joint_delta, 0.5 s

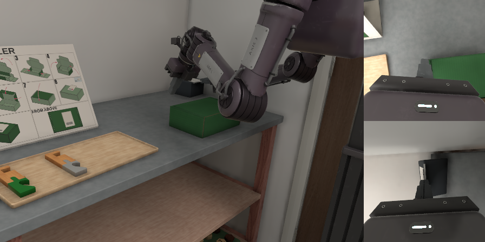R joints 24 -2 36 53 -24 -4 66, 725 -362 83, 97 -5 -23, -23 -3 -97, 0. L joints 8 11 -27 108 -11 -86 27, 520 84 140, 46 -1 -89, -20 -98 -9, 0. Torso joints 815. Base. Camera -252 943 422, 61 -73 -32, -75 -66 8

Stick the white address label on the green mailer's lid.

R456506443580527473566500 L498501500504500499501500 B500500500
